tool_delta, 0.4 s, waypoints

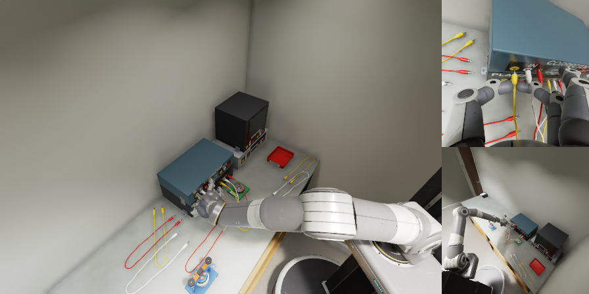R -94 882 616, -34 64 69, 67 -34 65, 4, tips 0 -16 158, 30 94 176, 0 11 161, -30 95 176. Base. Camera 1017, 0 67 75, 100 1 0

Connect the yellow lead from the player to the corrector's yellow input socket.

R505503506499502501496t500522484i500500500m500466472r500499500 B500500500
